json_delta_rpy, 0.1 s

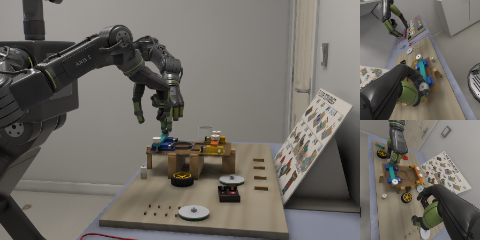R 452 -207 1044, -1 0 -100, 71 70 -1, 42, tips 15 18 124, 24 76 125, 6 75 125, -10 40 66, -22 39 59. L 437 63 960, -1 0 -100, -22 97 0, 14, tips 23 -31 124, 25 -63 125, 6 -57 124, -10 -43 56, -22 -42 51. Base. Camera 699 -1193 1221, -17 97 -18, 99 17 -1

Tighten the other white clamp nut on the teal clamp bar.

{"left": {"position": {"x": -0.5, "y": 0.1, "z": 0.2}, "grip": 0.01}}
